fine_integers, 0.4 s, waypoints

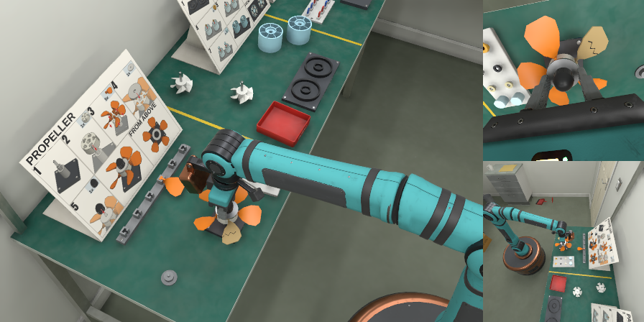R 700 0 894, 0 -1 -100, -14 99 -1, 48. Camera 395 512 1920, 27 -52 -81, -87 -49 2
70003,5,89400,-2266,31320,-101,4809

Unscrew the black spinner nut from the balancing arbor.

69988,-17,89389,7212,30549,-95,4809
